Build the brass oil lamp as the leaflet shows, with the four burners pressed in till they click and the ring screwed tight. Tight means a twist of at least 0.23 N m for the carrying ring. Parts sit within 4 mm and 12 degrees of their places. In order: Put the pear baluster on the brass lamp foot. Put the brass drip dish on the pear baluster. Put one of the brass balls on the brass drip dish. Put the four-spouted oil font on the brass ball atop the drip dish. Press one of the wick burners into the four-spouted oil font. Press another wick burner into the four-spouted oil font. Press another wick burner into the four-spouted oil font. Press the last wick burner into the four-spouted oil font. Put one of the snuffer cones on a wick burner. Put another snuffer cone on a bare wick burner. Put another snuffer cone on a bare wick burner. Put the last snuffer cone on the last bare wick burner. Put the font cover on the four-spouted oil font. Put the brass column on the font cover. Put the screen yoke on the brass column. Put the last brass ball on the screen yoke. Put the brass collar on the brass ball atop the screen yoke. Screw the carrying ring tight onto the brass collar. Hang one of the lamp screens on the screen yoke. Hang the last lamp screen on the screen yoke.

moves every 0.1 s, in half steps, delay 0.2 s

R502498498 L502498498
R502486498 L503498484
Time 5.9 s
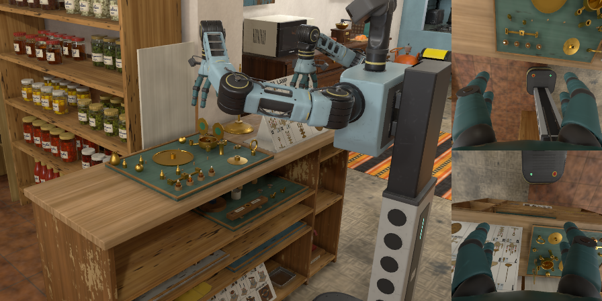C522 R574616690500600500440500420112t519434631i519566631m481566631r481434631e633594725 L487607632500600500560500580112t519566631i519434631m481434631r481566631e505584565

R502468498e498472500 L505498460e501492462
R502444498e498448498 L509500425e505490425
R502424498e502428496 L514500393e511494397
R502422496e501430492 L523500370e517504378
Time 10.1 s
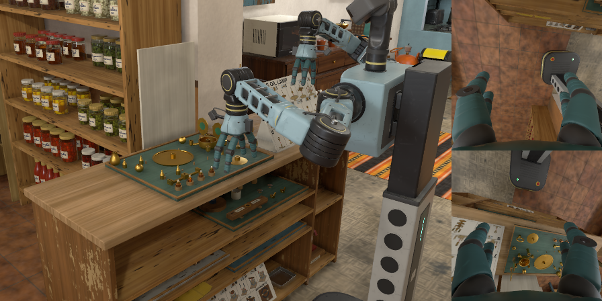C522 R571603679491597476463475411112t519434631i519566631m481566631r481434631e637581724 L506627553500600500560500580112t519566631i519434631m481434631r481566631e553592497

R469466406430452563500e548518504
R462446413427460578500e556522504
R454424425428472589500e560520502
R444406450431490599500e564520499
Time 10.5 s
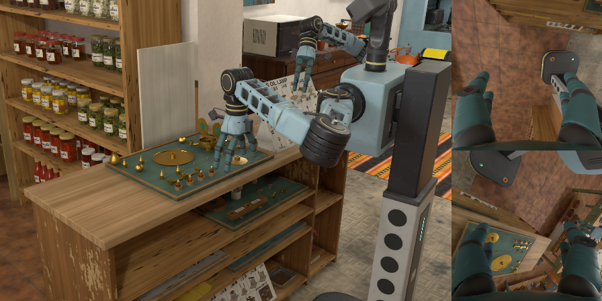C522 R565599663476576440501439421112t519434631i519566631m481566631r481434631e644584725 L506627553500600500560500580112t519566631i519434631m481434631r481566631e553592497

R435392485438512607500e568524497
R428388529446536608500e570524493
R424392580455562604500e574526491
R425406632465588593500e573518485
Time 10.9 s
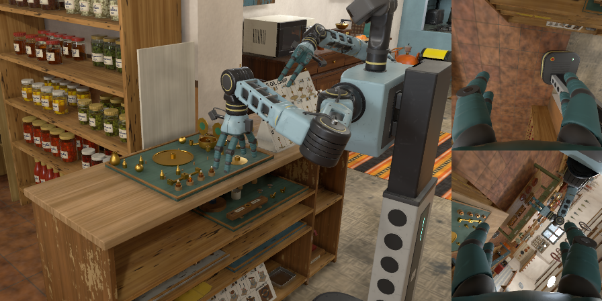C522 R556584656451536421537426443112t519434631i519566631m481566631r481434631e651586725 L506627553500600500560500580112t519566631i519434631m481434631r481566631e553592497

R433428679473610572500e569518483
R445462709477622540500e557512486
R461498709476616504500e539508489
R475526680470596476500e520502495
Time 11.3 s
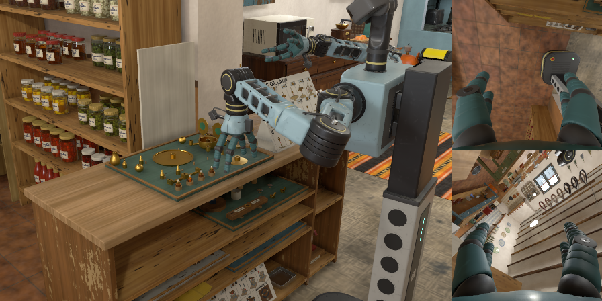C522 R542567681411485458541436435112t519434631i519566631m481566631r481434631e664589723 L506627553500600500560500580112t519566631i519434631m481434631r481566631e553593497

R488546637463574457500e504492498
R501560594454556443500e492486501
R516572559449546430500e486474501
R540584527444540418500
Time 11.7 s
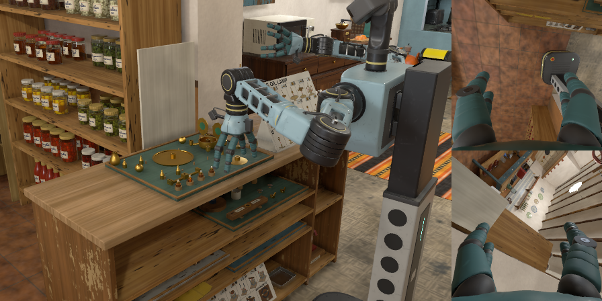C522 R538571706400494501504423436112t519434631i519566631m481566631r481434631e666589722 L506627553500600500560500580112t519566631i519434631m481434631r481566631e553592497

R568590497445538408500
R598588475449534403500e482458497 L502498500
R623578459459532403500e488456497
R641564454467528404500e491450493
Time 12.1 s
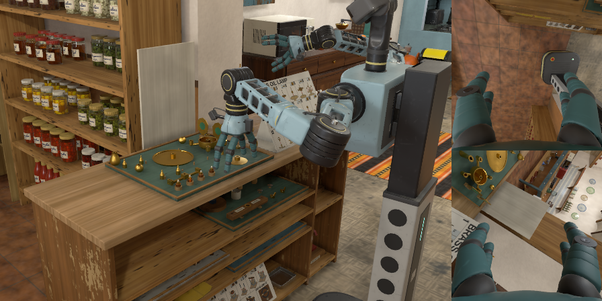C522 R547587711413546519451419469112t519434631i519566631m481566631r481434631e664584722 L506627553500600500560500580112t519566631i519434631m481434631r481566631e553593497

R651548451477524407500e491454493
R653532455484520413500e489456491
R651516459490518419500e491462493
R642504466497514426500e493464492
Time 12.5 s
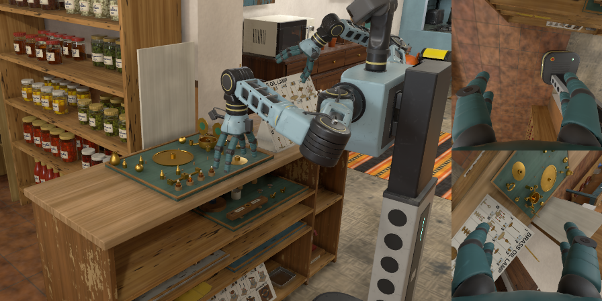C522 R567596705443580519418445488112t519434631i519566631m481566631r481434631e664579721 L506627553500600500560500580112t519566631i519434631m481434631r481566631e553592497

R630494470499510434500e495468492
R613488476502506444500e497470492
R593486483503506454500
R571486489504504466500
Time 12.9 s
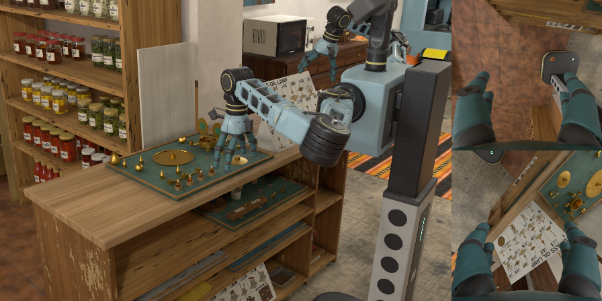C522 R592598699483597519402483496112t519434631i519566631m481566631r481434631e665573719 L506627553500600500560500580112t519566631i519434631m481434631r481566631e553592497

R548488493502502476500
R528492496501502486500
hold
hold
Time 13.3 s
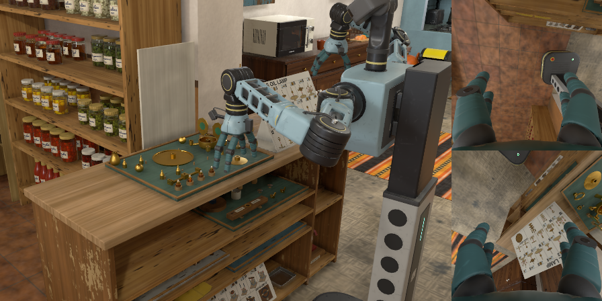C522 R601596697498598521400498497112t519434631i519566631m481566631r481434631e664571719 L506627553500600500560500580112t519566631i519434631m481434631r481566631e553592497

R504500500500500498500
hold
hold
B500500501
B503500507
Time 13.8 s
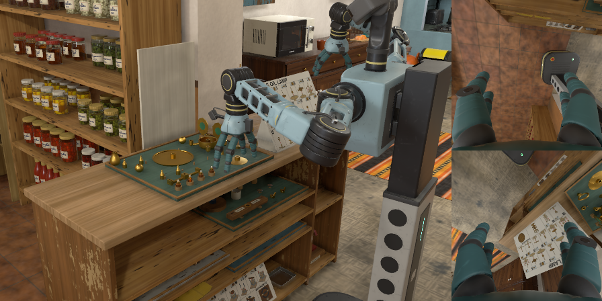C522 R601596697500598521400500498112t519434631i519566631m481566631r481434631e664571719 L506627553500600500560500580112t519566631i519434631m481434631r481566631e553592497

B507501518
B511502531
B515504542
B519504552
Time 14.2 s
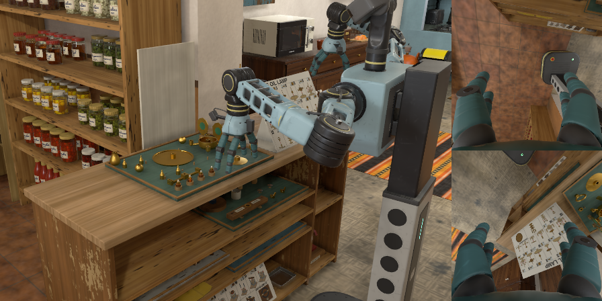C522 R597596697499598521400500494112t519434631i519566631m481566631r481434631e660571720 L506627550500600500557500582112t519566631i519434631m481434631r481566631e554592496

B523505560
B525506568
B527507574
B529507578
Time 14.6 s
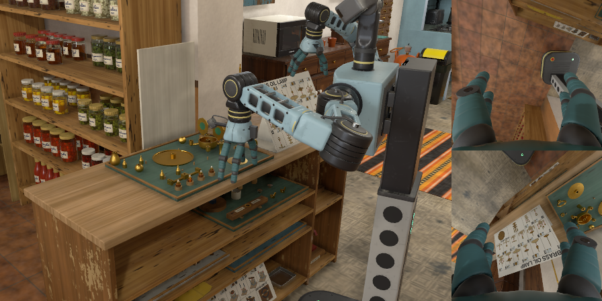C522 R574596695496598520402500479112t519434631i519566631m481566631r481434631e635571728 L507627536500600500544500590112t519566631i519434631m481434631r481566631e563592490

B530507581
B530507582
B529507580
B528507577
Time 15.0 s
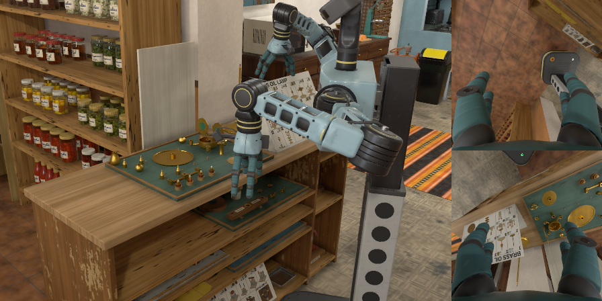C522 R542596686491598519410500457112t519434631i519566631m481566631r481434631e595571732 L513627515500600500522500597112t519566631i519434631m481434631r481566631e577592484

B527506573
B524506566
B521505558
B518504549
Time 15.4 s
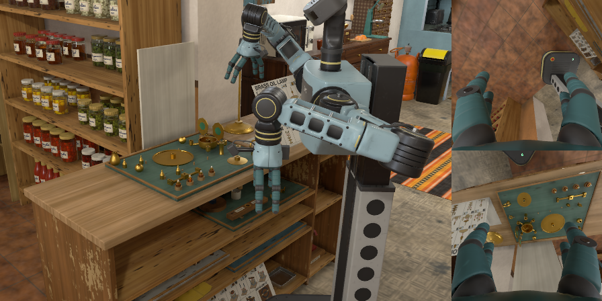C522 R511596668487598516423500437112t519434631i519566631m481566631r481434631e547571724 L524627496500600500498500600112t519566631i519434631m481434631r481566631e596592481

B515502539
B510502527
B505501515
hold
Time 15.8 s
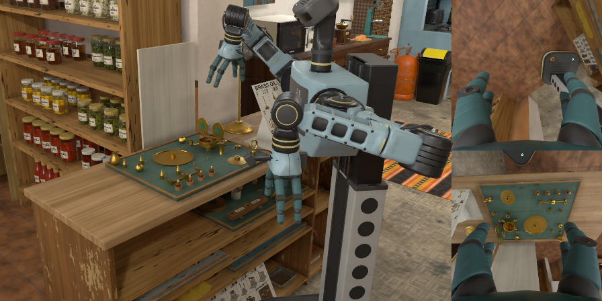C522 R498596658485598515430500428112t519434631i519566631m481566631r481434631e530571718 L531627488500600500487500599112t519566631i519434631m481434631r481566631e603592481

hold
hold
hold
hold
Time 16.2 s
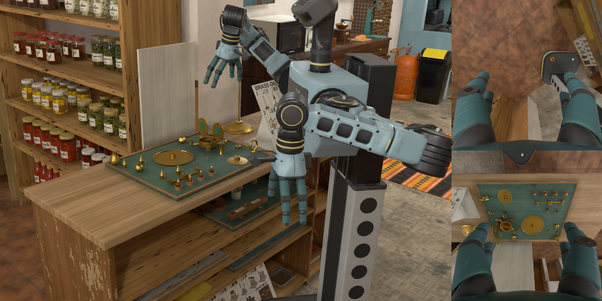C522 R497596657485598514431500427112t519434631i519566631m481566631r481434631e525571716 L532627487500600500485500599112t519566631i519434631m481434631r481566631e606592482

hold
hold
hold
hold
hold
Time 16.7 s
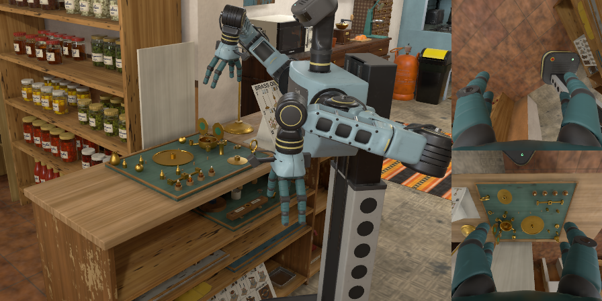C522 R497596656485598514431500427112t519434631i519566631m481566631r481434631e525571716 L532627487500600500485500599112t519566631i519434631m481434631r481566631e605592481

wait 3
R482512505t500509500i500490500m500490500r500509500
R459528509502498502500t500512500i500488500m500488500r500512500
R425548514502496504500t500511500i500489500m500489500r500511500
R399562517504492506500t500511500i500489500m500489500r500511500
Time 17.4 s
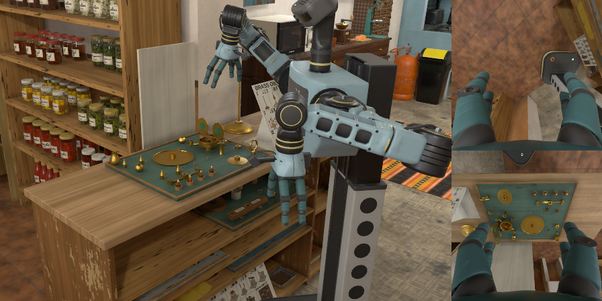C522 R496597657485598514431500427105t519439632i519561632m481561632r481439632e525572716 L532627487500600500485500599112t519566631i519434631m481434631r481566631e605592481

R383572521507488510500t500511500i500489500m500489500r500511500
R377576521509484511500t500511500i500489500m500489500r500511500
R377580521509482515500t500502500i500497500m500497500r500503500e477520492
R377580521509480517500t500513499i500480499m500480499r500520499e479516491
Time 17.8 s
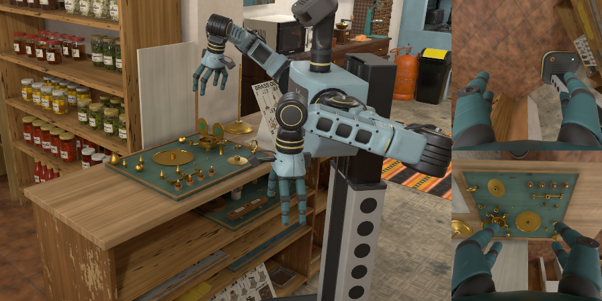C522 R480606659483597516435501424077t519454631i519547632m481547632r481452632e521576716 L532627487500600500485500599112t519566631i519434631m481434631r481566631e605592481

R379582521511478519500t500502500i500497500m500497500r500503500
R379582521511476519500t500515498i500478497m500478497r500522497
R379584519511476519500t500496500i500505500m500505500r500495500
R377584519510476521500t500495500
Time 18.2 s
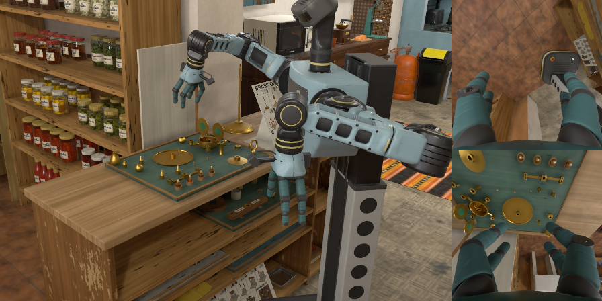C522 R462618662475595519442501419057t519463631i519536632m481536632r481464632e518578714 L532627487500600500485500599112t519566631i519434631m481434631r481566631e605592482

R377582521508478522500
R377582521507478520500e464522475
R377580523507480520500e462516469
R377580521507480520500
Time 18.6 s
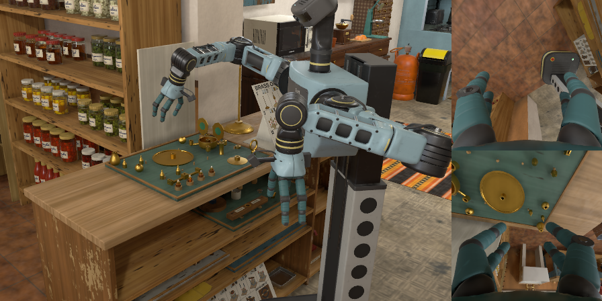C522 R442631665464591520452501412062t519460631i519539632m481539632r481461632e513581711 L532627487500600500485500599112t519566631i519434631m481434631r481566631e605592482

R377580523505480520500
R377580523505480518500
R379582523505482518500
R381582523505482518500
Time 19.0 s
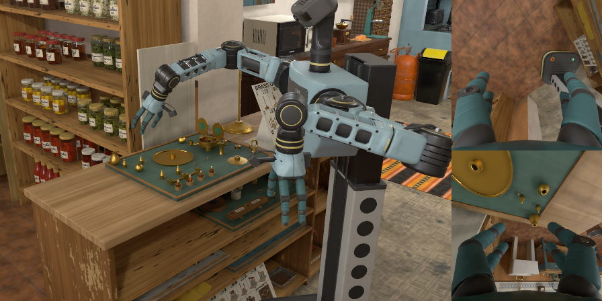C522 R419646669454586519463500407065t519459631i519540632m481540632r481459632e504586704 L532627487500600500485500599112t519566631i519434631m481434631r481566631e605592482

R391582520503484518500
R405580519503484516500
R431568515503488514500
R457552511503490512500
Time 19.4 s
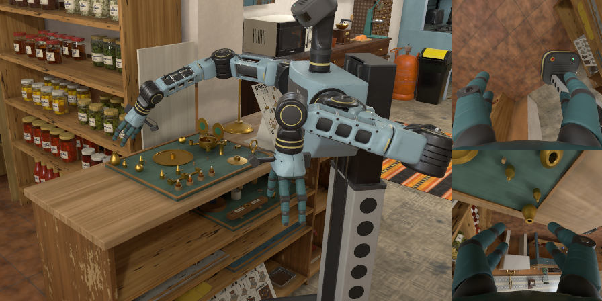C522 R400659673446582517471500404065t519459631i519540632m481540632r481459632e496594694 L532627487500600500485500599112t519566631i519434631m481434631r481566631e605592482

R478530506
R492514503
hold
R500500500
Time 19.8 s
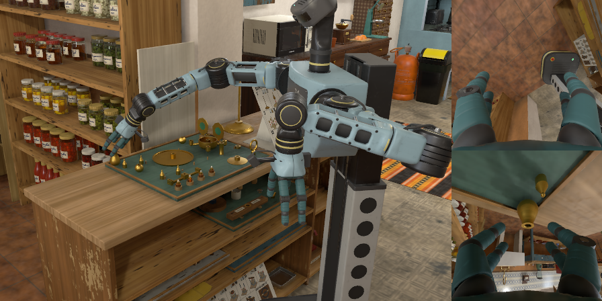C522 R393667674441579515476500403065t519459631i519540632m481540632r481459632e494598690 L532627487500600500485500599112t519566631i519434631m481434631r481566631e606592482

hold
hold
hold
hold
hold
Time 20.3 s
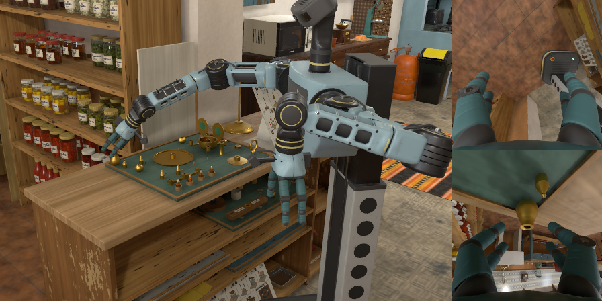C522 R392668674440579515476500403065t519459631i519540632m481540632r481459632e494599689 L532627487500600500485500599112t519566631i519434631m481434631r481566631e605592482

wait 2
R500512500t500505500i500496499m500496499r500504499
R500528500
R496542500t500505500i500496500m500496500r500504500e494520476
R494546502t500504500i500495500m500495500r500505500e490524471
R494538502498498500500t500508499i500488499m500488499r500512499
R496530502t500502500i500497500m500497500r500503500
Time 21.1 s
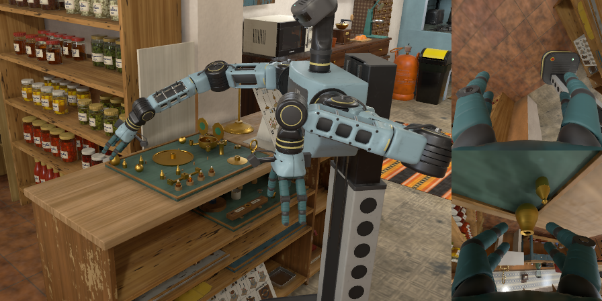C522 R392672674440579514477500403056t519465631i519537631m481537631r481463631e493601686 L532627487500600500485500599112t519566631i519434631m481434631r481566631e605592482

R498516502
R500508500500500500500
hold
hold
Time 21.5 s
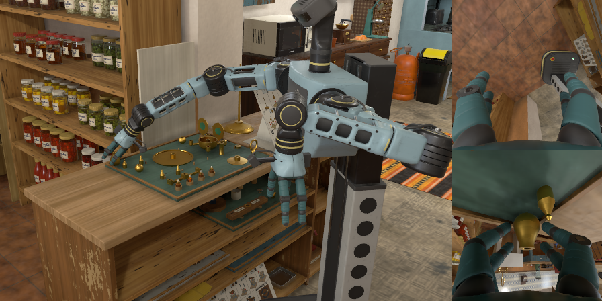C522 R391677674440579513477499403048t519468631i519532631m481532631r481468631e492604684 L532627487500600500485500599112t519566631i519434631m481434631r481566631e606592482

hold
Rt500506500i500494500m500494500r500506500
Rt500502500i500497500m500497500r500503500
Rt500507499i500489498m500489498r500511498
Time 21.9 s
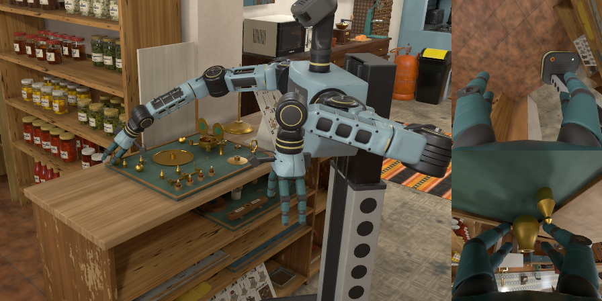C522 R391677674440579514477500403047t519469631i519532631m481532631r481468631e492604684 L532627487500600500485500599112t519566631i519434631m481434631r481566631e605592482

Rt500505500i500495500m500495500r500505500
Rt500500501i500500501m500496500r500504500
Rt500498500i500501500m500497501r500503501
Rt500506499i500491498m500494499r500507499
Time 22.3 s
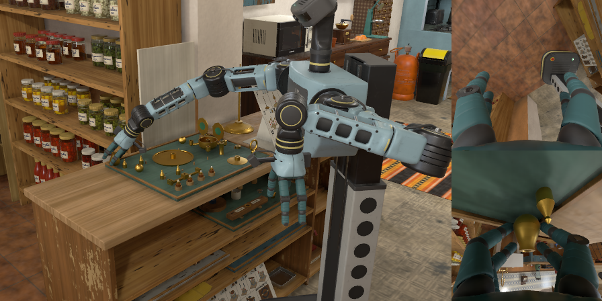C522 R391677674440579514477500403039t519473631i519528631m481524631r481475631e492604684 L532627487500600500485500599112t519566631i519434631m481434631r481566631e605592482

Rt500513496i500481494m500485495r500515495
Rt500517495i500474492m500479492r500521492
Ri500473491m500482493r500517493
Ri500472490
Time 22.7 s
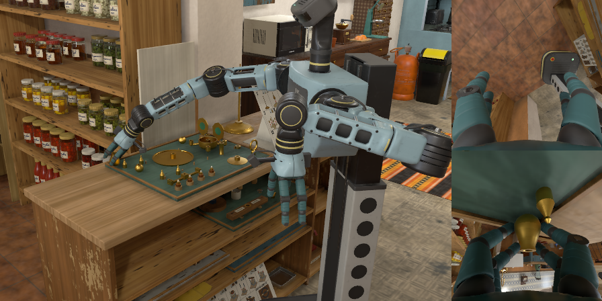C522 R391677674440579514477500403036t519476630i519528631m481515628r481486628e492604684 L532627487500600500485500599112t519566631i519434631m481434631r481566631e605592482

Rt500514496m500495498
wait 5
R504496504
R504492504
R504484504
R504476504
R504464502
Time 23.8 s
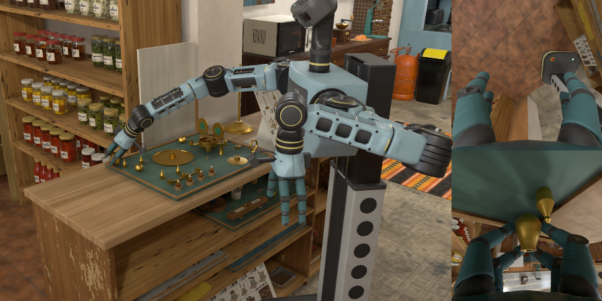C522 R391677674440579514477500403035t519477630i519528631m481506625r481494625e492604684 L532627487500600500485500599112t519566631i519434631m481434631r481566631e606592482

R502458500
R502452498
R502452500
R504460498
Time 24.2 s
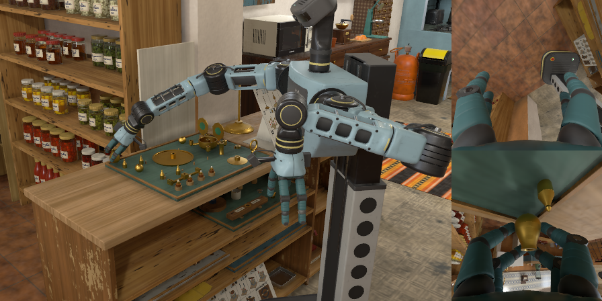C522 R391673675440579514477500403034t519477630i519527631m481506625r481494625e493602686 L532627487500600500485500599112t519566631i519434631m481434631r481566631e606592482

R502468500
R504480500
hold
hold
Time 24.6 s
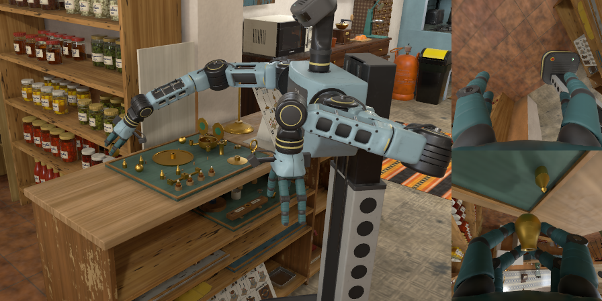C522 R391667674440579514477500403034t519477630i519527631m481506625r481494625e493599688 L532627487500600500485500599112t519566631i519434631m481434631r481566631e606592482

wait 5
R504496500
hold
hold
R502496500
hold
hold
R504492500 L502496500
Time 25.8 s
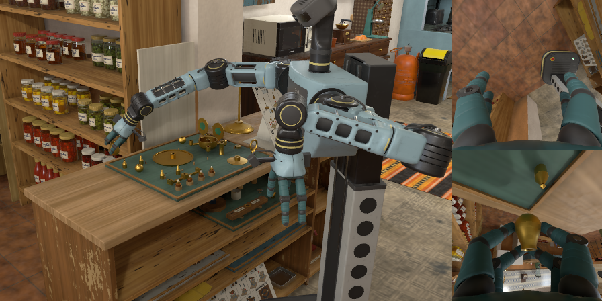C522 R391666674440579514477500403034t519477630i519527631m481506625r481494625e493598688 L532627487500600500485500599112t519566631i519434631m481434631r481566631e606592482

R504480500e498480496 L502484500e498484498
R504464500e498462496 L502466502e498466498
R504446500e498448498 L504448502e498452496
R504434500e500444500 L504436502e494448496
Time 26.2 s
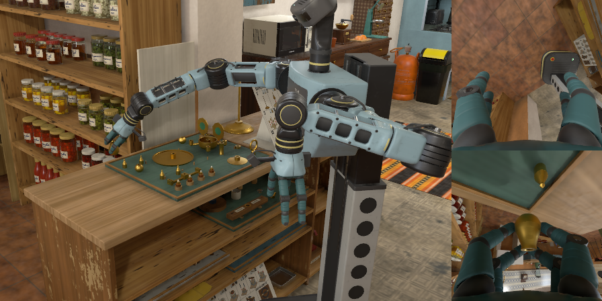C522 R391665674440579514477500403034t519477630i519526631m481506625r481494625e493597688 L532627487500600500485500599112t519566631i519434631m481434631r481566631e605592482

R504434502e500444500 L504438500e494446496
R502434502e500442498 L502436500e494442496
R502438502e498442496 L502442500e496440498
R502442500e498444496 L502444502e498442496
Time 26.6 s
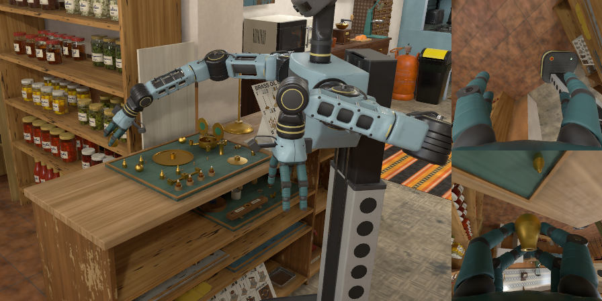C522 R391655674440579514477500403034t519477630i519526631m481506625r481494625e494586689 L532616487500600500485500599112t519566631i519434631m481434631r481566631e605582481

R504442500e500446498 L502446502e498446498
R504448500e498448496 L502450502e500444498
R504458500e498456494 L502460500e500448500
hold
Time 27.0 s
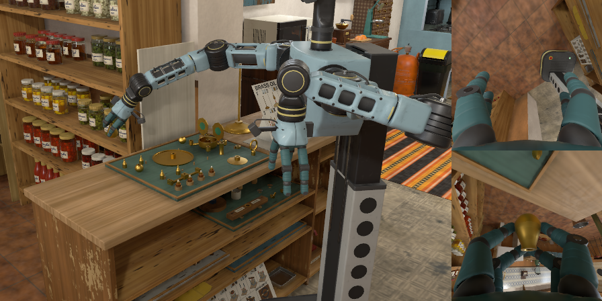C522 R391646674440579514477500403034t519477630i519526631m481506625r481494625e493577689 L532607487500600500485500599112t519566631i519434631m481434631r481566631e605573481

hold
hold
hold
R519490515500508500500
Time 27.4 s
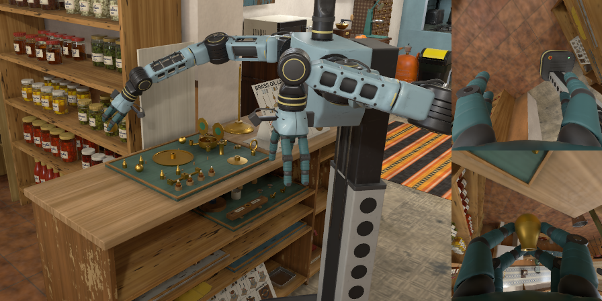C522 R391642674440579514477500403034t519477630i519526631m481506625r481494625e493574688 L532604487500600500485500599112t519566631i519434631m481434631r481566631e605569482

R536486529500518500500 L504498502
R564482551500530500500
R585482568500538500500
R604480579498546500500
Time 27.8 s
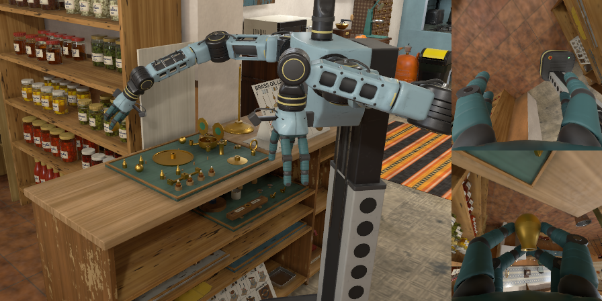C522 R395641677441579518470500405034t519477630i519526631m481506625r481494625e495572693 L532604487500600500485500599112t519566631i519434631m481434631r481566631e606569482

R612478582498548500500
R616474582498550500500e564482574
R618472582500550498500e563484566
R620470579500550498500e569484561
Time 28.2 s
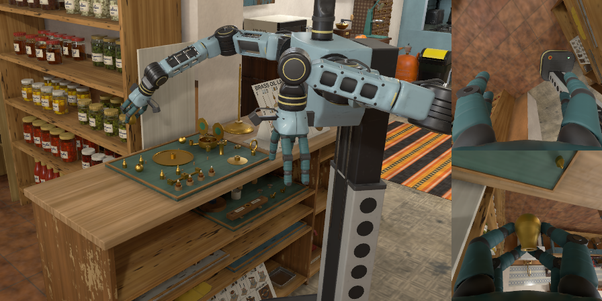C522 R409638689446579530450499413034t519477630i519526631m481506625r481494625e502569703 L532604487500600500485500599112t519566631i519434631m481434631r481566631e606569482

R620468575500552498500
R620466573500552500500
R620464573500552498500
R618460574500552498500
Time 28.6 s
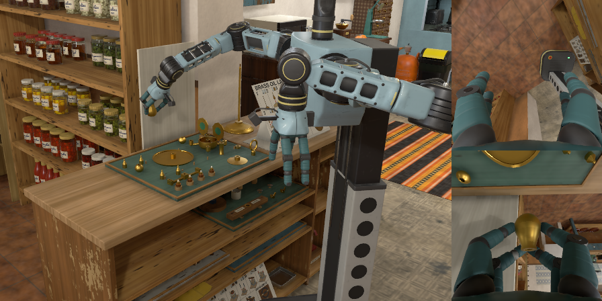C522 R430633703458579544426498432033t519477630i519526631m481506625r481494625e517567716 L532604487500600500485500599112t519566631i519434631m481434631r481566631e605568482

R618458574500550498500
R616454572500550498500
R616452572500552498500
R616450572500552498500
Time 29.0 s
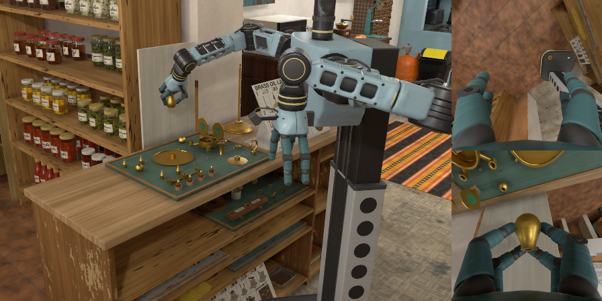C522 R449627714471579553411498454033t519477630i519526631m481506625r481494625e530569723 L532604487500600500485500599112t519566631i519434631m481434631r481566631e605568482

R614448574502552500500t500513496i501474490r500504498
R612448576502552500500
R610446576502552498500
R608444578500552498500
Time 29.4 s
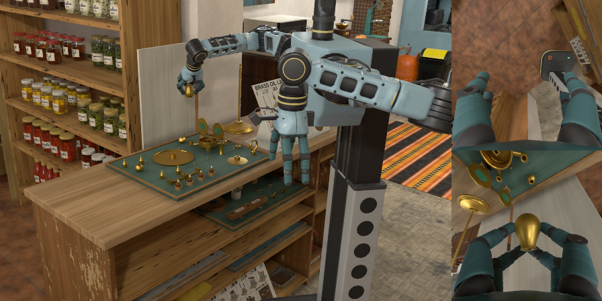C522 R467619726486579559402498481033t519476630i519526631m481506625r481494625e544572726 L532604487500600500485500599112t519566631i519434631m481434631r481566631e605568482

R606444580500552498500e568526503
R604444583500552498500i501473490r500505498e566522501
R602442585500552498500e558506500
R599442589502552498500e554482500
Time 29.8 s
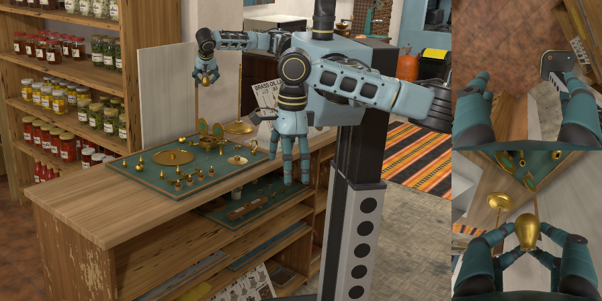C522 R484611739503580560400498508033t519476630i519526631m481506625r481494625e555576727 L532604487500600500485500599112t519566631i519434631m481434631r481566631e605568481

R597442593502552498500e550460500
R591442598502550500500e546450497 Le500500502
R588442602502550500500
R584444606502550500500
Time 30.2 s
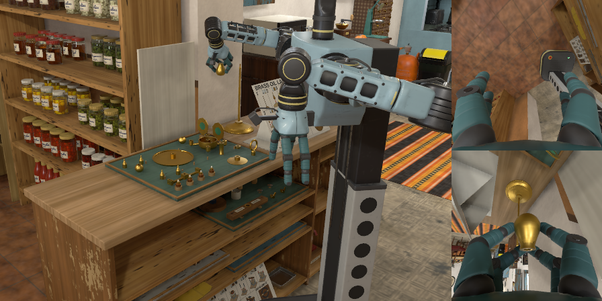C522 R500602754520580557406498535033t519476630i519525631m481506625r481494625e564572727 L532603487500600500485500599112t519566631i519434631m481434631r481566631e605568482

R580448610500550500500
R573456615500550500500e500452496
R565464618502550500500e484448497
R550478611502546500500e464450499
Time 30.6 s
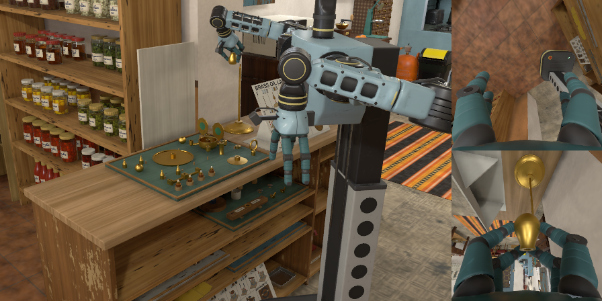C522 R513594771535580549420498560033t519476630i519525631m481506625r481494625e566566727 L532603488500600500485500599112t519566631i519434631m481434631r481566631e605568482

R537490598504540500500e452472502
R523506572502532500500e452488502
R511516547504522500500i501474490m500495497e462502503
R506514524
